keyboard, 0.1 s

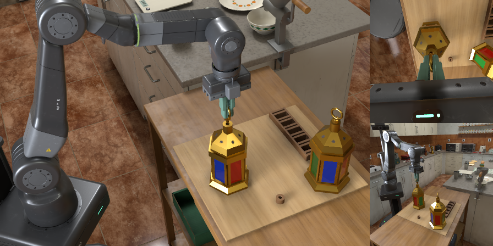R 40 890 1019, -1 100 0, 92 1 38, 5. Base. Camera 1976, -5 67 74, 100 8 0

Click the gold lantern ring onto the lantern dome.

> f3 x5
